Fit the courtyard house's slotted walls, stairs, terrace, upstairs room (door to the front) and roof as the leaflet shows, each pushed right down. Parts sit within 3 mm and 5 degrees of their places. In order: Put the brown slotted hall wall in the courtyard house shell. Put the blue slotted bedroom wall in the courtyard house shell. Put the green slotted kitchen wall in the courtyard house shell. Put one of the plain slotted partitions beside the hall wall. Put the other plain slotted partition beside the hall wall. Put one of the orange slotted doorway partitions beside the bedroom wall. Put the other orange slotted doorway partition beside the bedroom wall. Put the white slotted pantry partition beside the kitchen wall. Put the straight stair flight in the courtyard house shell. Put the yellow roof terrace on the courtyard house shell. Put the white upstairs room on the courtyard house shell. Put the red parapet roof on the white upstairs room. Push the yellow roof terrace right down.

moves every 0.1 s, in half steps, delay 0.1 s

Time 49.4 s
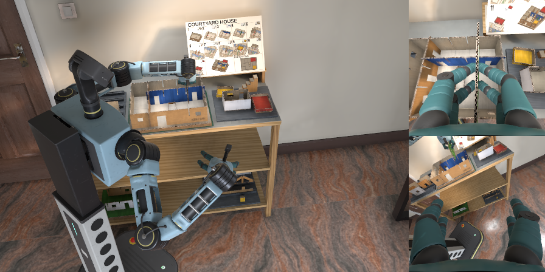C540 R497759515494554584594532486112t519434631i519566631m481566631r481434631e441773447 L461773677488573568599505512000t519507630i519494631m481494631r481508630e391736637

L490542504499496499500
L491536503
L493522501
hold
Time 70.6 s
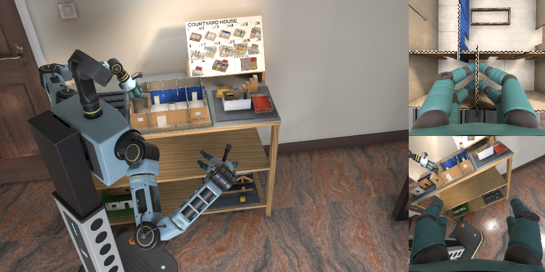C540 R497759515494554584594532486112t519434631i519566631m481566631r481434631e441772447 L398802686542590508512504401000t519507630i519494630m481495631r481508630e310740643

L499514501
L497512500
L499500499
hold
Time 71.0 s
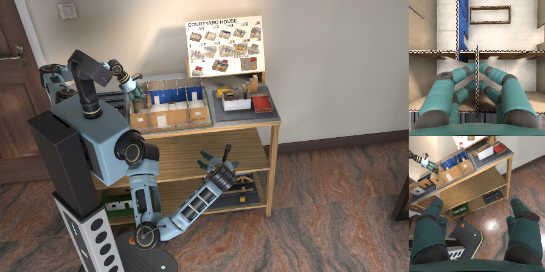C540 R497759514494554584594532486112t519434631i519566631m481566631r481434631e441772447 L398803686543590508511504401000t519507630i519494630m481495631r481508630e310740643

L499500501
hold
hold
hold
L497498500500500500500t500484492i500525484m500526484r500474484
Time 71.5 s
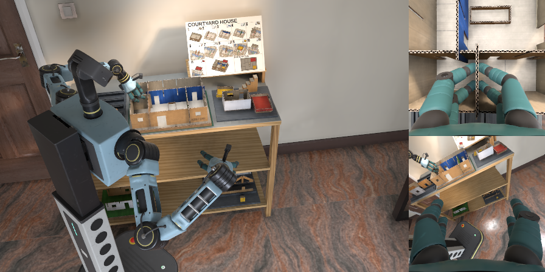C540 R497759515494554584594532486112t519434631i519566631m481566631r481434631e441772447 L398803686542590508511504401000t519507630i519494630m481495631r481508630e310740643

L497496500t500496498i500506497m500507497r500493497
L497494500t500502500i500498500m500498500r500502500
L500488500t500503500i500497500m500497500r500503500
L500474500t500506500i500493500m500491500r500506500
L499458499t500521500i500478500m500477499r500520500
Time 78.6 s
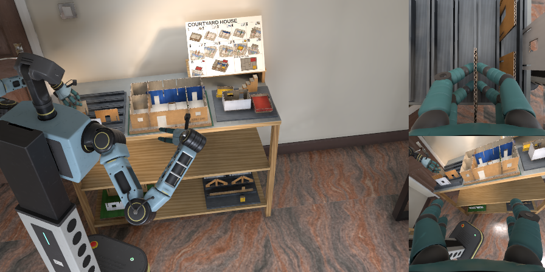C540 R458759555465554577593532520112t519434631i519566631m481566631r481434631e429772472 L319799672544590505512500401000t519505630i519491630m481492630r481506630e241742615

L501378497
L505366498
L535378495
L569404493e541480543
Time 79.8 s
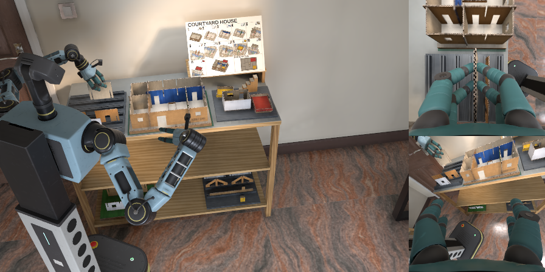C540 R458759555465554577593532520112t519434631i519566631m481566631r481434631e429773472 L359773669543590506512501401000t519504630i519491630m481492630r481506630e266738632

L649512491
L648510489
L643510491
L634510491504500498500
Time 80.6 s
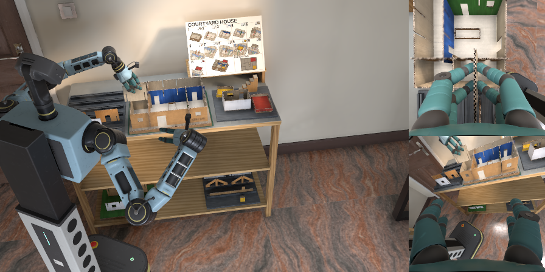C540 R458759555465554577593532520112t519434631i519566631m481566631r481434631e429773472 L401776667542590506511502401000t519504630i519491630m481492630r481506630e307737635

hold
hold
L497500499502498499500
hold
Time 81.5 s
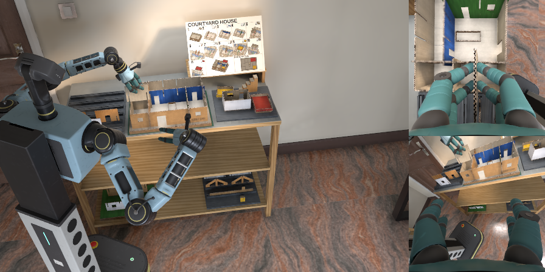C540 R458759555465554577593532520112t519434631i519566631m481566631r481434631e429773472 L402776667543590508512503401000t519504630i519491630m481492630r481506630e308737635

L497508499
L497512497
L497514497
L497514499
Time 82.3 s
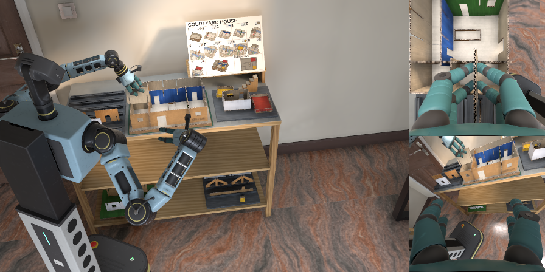C540 R458759555465554577593532520112t519434631i519566631m481566631r481434631e429773472 L402781667543590508511504401000t519504630i519491630m481492630r481506630e307739635

L497512499
L497514499
L497514499
L497514499
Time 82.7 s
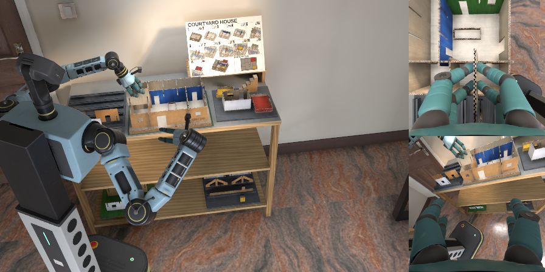C540 R458759555465554577593532520112t519434631i519566631m481566631r481434631e429773472 L402783667543590508511504401000t519504630i519491630m481492630r481506630e307740635

L497514499
L497514497
L497514497
L497514499
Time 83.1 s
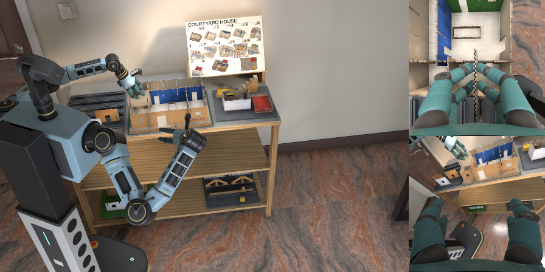C540 R458759555465554577593532520112t519434631i519566631m481566631r481434631e429773472 L402785667543590508511504401000t519504630i519491630m481492630r481506630e307741635

L497514499
L497514499
L497514499
L497514499
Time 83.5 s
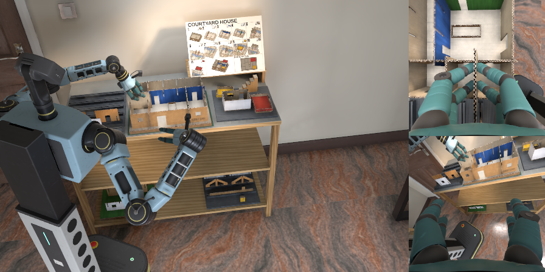C540 R458759555465554577593532520112t519434631i519566631m481566631r481434631e429773472 L402788667543590508511504401000t519504630i519491630m481492630r481506630e307742635

L497514499
L497514499
L497514499
L497514499
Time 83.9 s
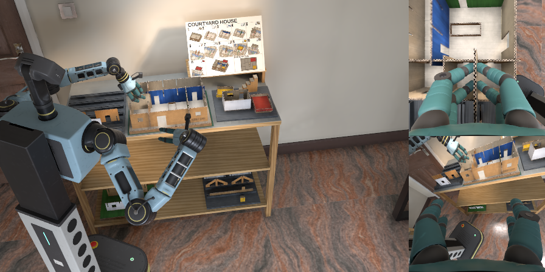C540 R458759555465554577593532520112t519434631i519566631m481566631r481434631e429773472 L402790667543590508511504401000t519504630i519491630m481492630r481506630e307743635

L497512499
L497512499
L497510499
L497510499
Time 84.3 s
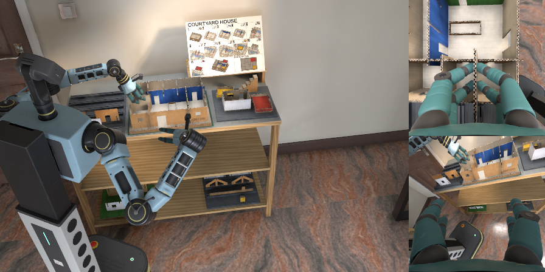C540 R458759555465554577593532520112t519434631i519566631m481566631r481434631e429773472 L402792667543590508511504401000t519504630i519491630m481492630r481506630e307744634

L497510499
L497512497
L497514499
L497514499
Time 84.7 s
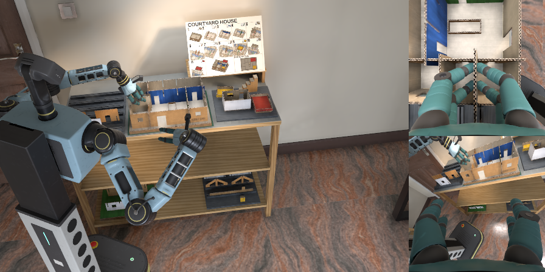C540 R458759555465554577593532520112t519434631i519566631m481566631r481434631e429773472 L402794667543590508511504401000t519504630i519491630m481492630r481506630e307745634

L497514499
L497514499502500499500
L497514499
L497514499
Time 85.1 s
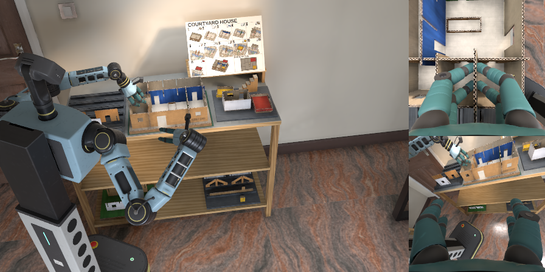C540 R458759555465554577593532520112t519434631i519566631m481566631r481434631e429773472 L402797667543590508511504401000t519504630i519491630m481492630r481506630e307746634

L497514499
L497516499
L497516499t499476483i500536472m500535474
L497514499
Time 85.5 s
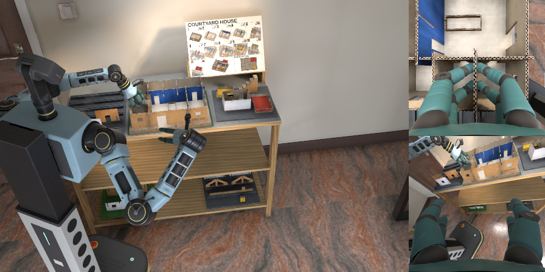C540 R458759555465554577593532520112t519434631i519566631m481566631r481434631e429773472 L402799667543590509511504401000t519504630i519491630m481492630r481506630e307747634

L497514499
L497514499
L497514499
L497514499
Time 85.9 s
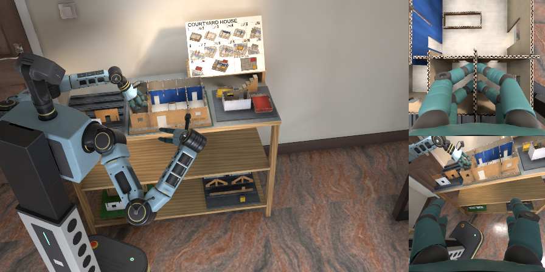C540 R458759555465554577593532520112t519434631i519566631m481566631r481434631e429773472 L402802667543590509511504401000t519504630i519491630m481492630r481505630e307749634

L497514499
L497514499
hold
L497500499
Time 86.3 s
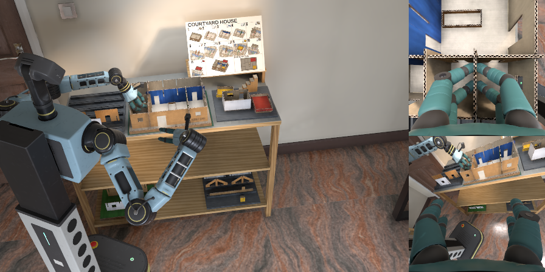C540 R458759555465554577593532520112t519434631i519566631m481566631r481434631e429773472 L402804667544590509512504401000t519504630i519491630m481492630r481505630e307749633

hold
hold
hold
hold
hold
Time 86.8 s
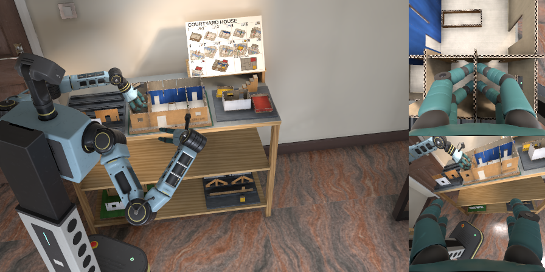C540 R458759555465554577593532520112t519434631i519566631m481566631r481434631e429773472 L402804667543590509511504401000t519505630i519491630m481492630r481506630e307749633

Lt500477485i500535474m500534476r500468476
L496498500t500488494i500519490m500518491r500483491
L496496500t500501500i500499500m500499500r500501500
L497492499t500502500i500498500m500498500r500502500
L497488499t500504500i500496500m500496500r500504500
L497474499t500513500i500489500m500489500r500512500
L497458499t500521500i500482500m500482500r500519500
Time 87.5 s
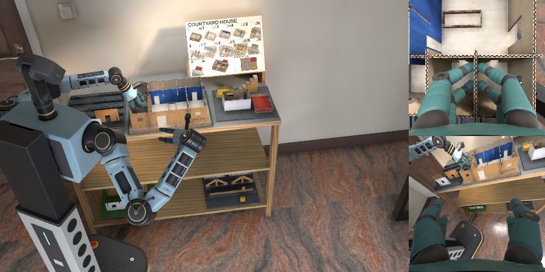C540 R458759555465554577593532520112t519434631i519566631m481566631r481434631e429773472 L402802667543590509511504401005t519509630i519488631m481488631r481509630e307749634

L497434499t500515500i500488500m500487500r500515500
L497414499t500507500r500509500
L488400497i500499500
L472400495498500501500
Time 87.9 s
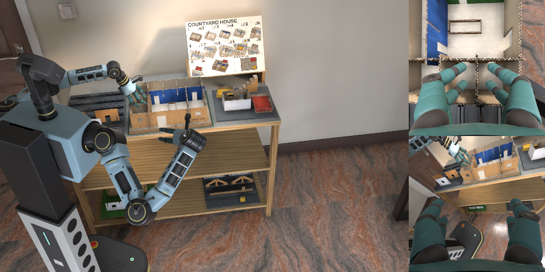C540 R458759555465554577593532520112t519434631i519566631m481566631r481434631e429773472 L402792667543590509512504401035t519526630i519474631m481474631r481525630e307745634

L439422490497500503500
L404454486
L376480483498500505500
L362498480495500504500
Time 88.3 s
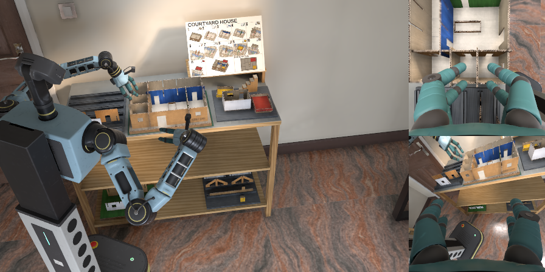C540 R458759555465554577593532520112t519434631i519566631m481566631r481434631e429773472 L392781666542590509512504401035t519526630i519474631m481474631r481526630e299739636

L357508478496500506500
L356512476494500507500
L356512476
L356512476494500507500
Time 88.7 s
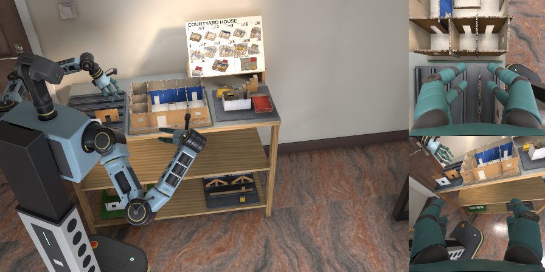C540 R458759555465554577593532520112t519434631i519566631m481566631r481434631e429773472 L367781662540591508512503401035t519526630i519474631m481474631r481526630e273740634

L356514476494500507500
L357514478494500507500
L357514478494500507500
L357512478494502507500
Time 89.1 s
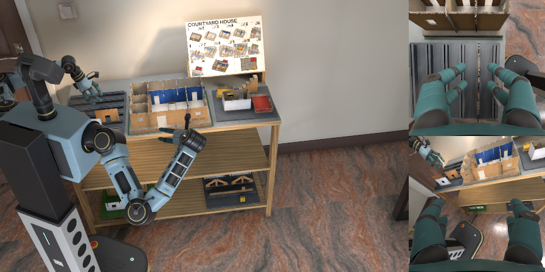C540 R458759555465554577593532520112t519434631i519566631m481566631r481434631e429773472 L348783659538592506512502401035t519526630i519474631m481474631r481526630e258741628

L361512478
L370512479496500506500
L396510483496500506500
L424506488
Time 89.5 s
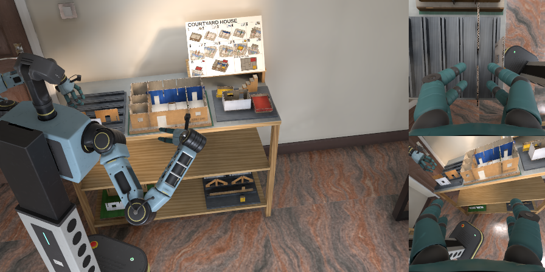C540 R457759555465554577593532520112t519434631i519566631m481566631r481434631e429773472 L326785656536593505512500401035t519526630i519474631m481474631r481526630e242739616

L455504492
hold
hold
hold
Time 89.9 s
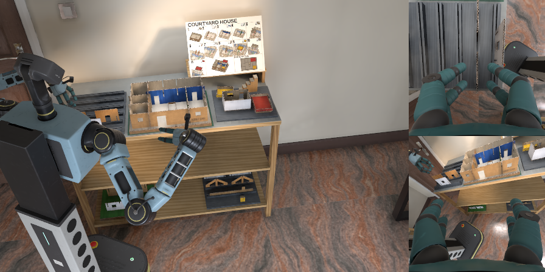C540 R458759555465554577593532520112t519434631i519566631m481566631r481434631e429772472 L319786655534594503512499401035t519526630i519474631m481474631r481526630e237738610

hold
L499512498t500496500i500505500m500505500r500496500
L501528497
L500554496
L500574496t500496500i500504500m500504500r500496500
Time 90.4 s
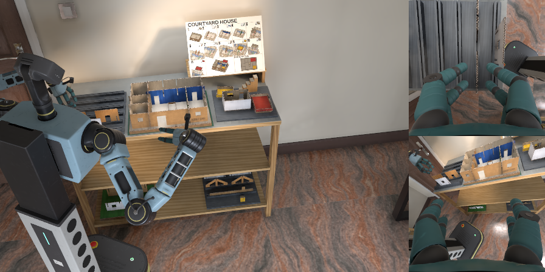C540 R458759555465554577593532520112t519434631i519566631m481566631r481434631e429772472 L319788655534594503512499401028t519522630i519478631m481478631r481523630e237738610

L498578496i500504500m500504500
L499570498t500496500i500504500m500504500r500496500
L499556498t500496500i500504500m500504500r500496500
L499542498i500504500m500504500
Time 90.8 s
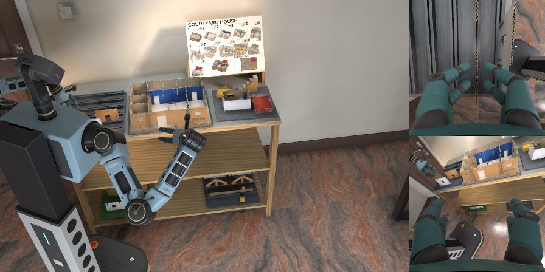C540 R458759555465554577593532520112t519434631i519566631m481566631r481434631e429772472 L319799655534594503512499401021t519519630i519482631m481481631r481520630e237740610

L497524499503500501500t500497500i500504500m500504500r500497500
Lt500497500i500504500m500504500r500497500
Lt500497500i500504500m500504500r500497500
L499500498t500496500i500504500m500504500r500497500
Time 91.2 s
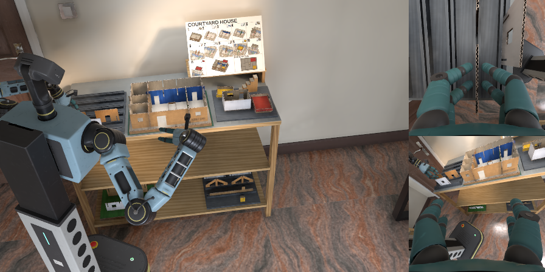C540 R458759555465554577593532520112t519434631i519566631m481566631r481434631e429772472 L319804655534594504512500401012t519515630i519486631m481486631r481516630e238741610

L499500498i500504500m500499500r500497500
Lt500497500i500504500r500497500
Lt500496500i500504500m500498500r500501500
Li500504500
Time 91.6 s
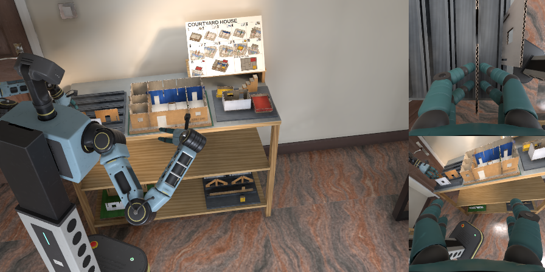C540 R458759555465554577593532520112t519434631i519566631m481566631r481434631e429772472 L319805655533594504512500401004t519511630i519491631m481487631r481513630e238741610

Lt500501500i500501500m500501500r500500501
Lt500492496i500516492m500516493r500484494
L499498498t500481489i500529480m500530483r500470483
L499488498t500475484i500536472m500535475r500465474
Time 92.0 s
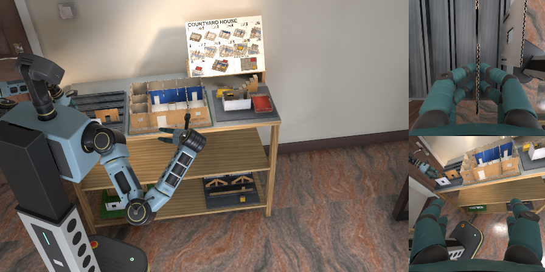C540 R458759555465554577593532520112t519434631i519566631m481566631r481434631e429772472 L319805655533594504512500401000t519509630i519493630m481493629r481508629e238741610

L499476498m500530478r500468477
L499464498
L499452498t500477486
L499428498
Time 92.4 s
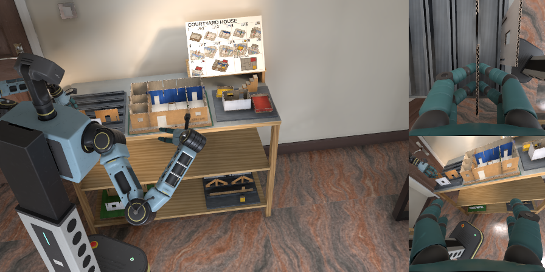C540 R458759555465554577593532520112t519434631i519566631m481566631r481434631e429772472 L319801655533594504512500401000t519507629i519494630m481494628r481507629e237741610

L499404498
L499380498
L501370502500498500500e504476509
L512378512500488500500e514480522
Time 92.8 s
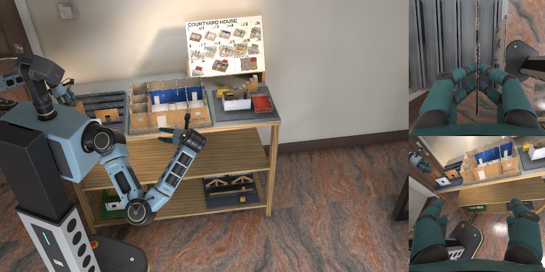C540 R457759555465554577593532520112t519434631i519566631m481566631r481434631e429772472 L319785655534594504512500401000t519507629i519494630m481494628r481507629e237738610

L526400524499474498500e527484536
L540434535500462500500e537492545
L547466542500454500500e543496547
L551486545500450500500e548498549
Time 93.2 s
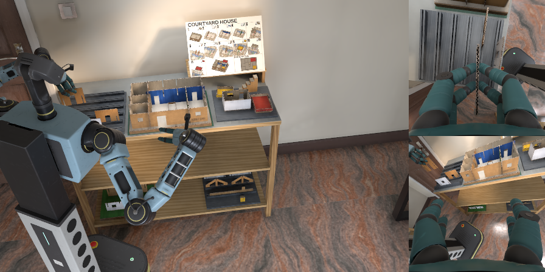C540 R457759555465554577593532520112t519434631i519566631m481566631r481434631e429772472 L323770659533594509526500403000t519507629i519494630m481494628r481507629e240736614

L552498547502450499500e549500546
L552500547502450499500e553500544
L552502547502450499500e554500544
L552502547502448499500e557500540
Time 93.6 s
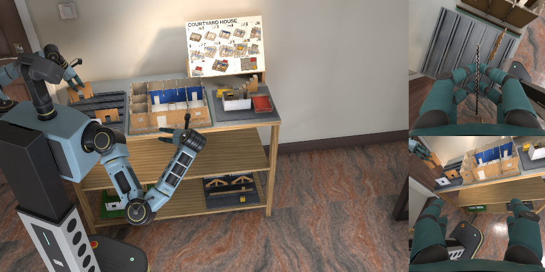C540 R458759555465554577593532520112t519434631i519566631m481566631r481434631e429772472 L331770667529594517551500414000t519507629i519494630m481494628r481507629e248735622

L550502548503448501500e560496537
L552504547503448501500
L552502547504448500500
L552504547504448500500
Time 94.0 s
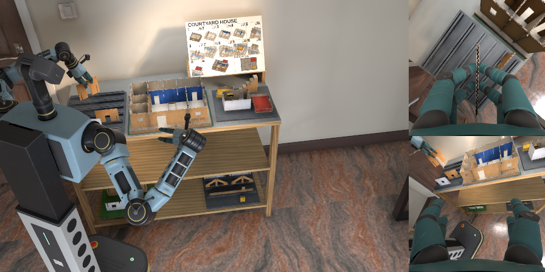C540 R458759555465554577593532520112t519434631i519566631m481566631r481434631e429773472 L340770676521594525576500435000t519507629i519494630m481494628r481507629e261735630

L552504549504448500500
L551504550503450501500
L551502550503450501500
L552502547502450499500
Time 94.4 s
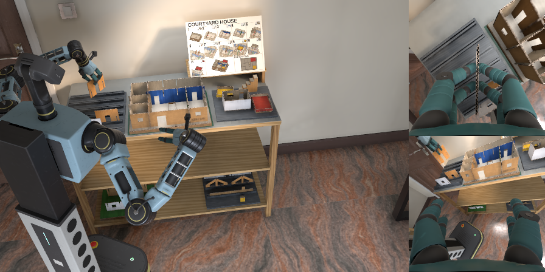C540 R458759555465554577593532520112t519434631i519566631m481566631r481434631e429773472 L348771683514594530590501456000t519507629i519494630m481494628r481507629e271734634

L552502547503448501500
L550504548503448501500
L551504550503448501500
L550502548504450500500
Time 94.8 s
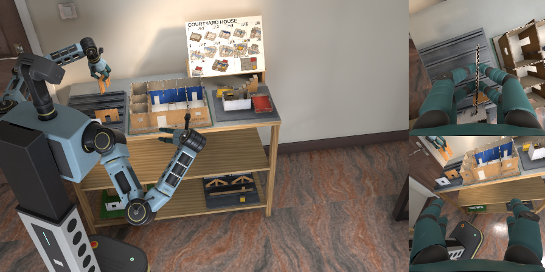C540 R458759555465554577593532520112t519434631i519566631m481566631r481434631e429773472 L357772692503594533599502486000t519507629i519494630m481494628r481507629e290732637

L546502545504454500500
L535502535504464500500
L524502524503474501500
L513500514502484499500
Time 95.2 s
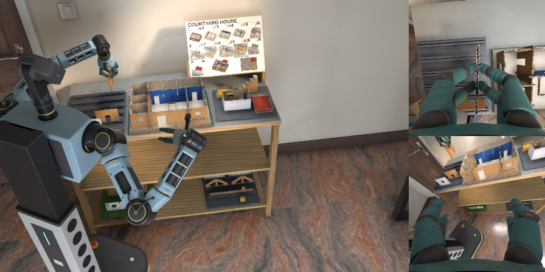C540 R458759555465554577593532520112t519434631i519566631m481566631r481434631e429773472 L363772698495594533600503507000t519507629i519494630m481494628r481507629e302731636

L505500506
hold
hold
hold
hold
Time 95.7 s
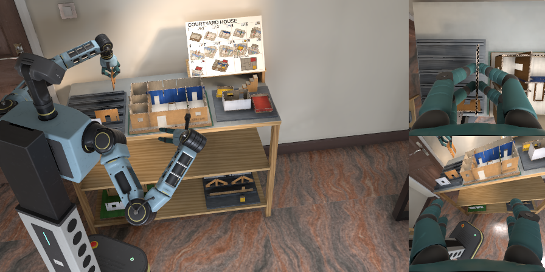C540 R458759555465554577593532520112t519434631i519566631m481566631r481434631e429773472 L364772700494594533599502512000t519507629i519494630m481494628r481507629e308731635

hold
hold
L496500500
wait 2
L495498498 B502497500
B506490500
B513479500
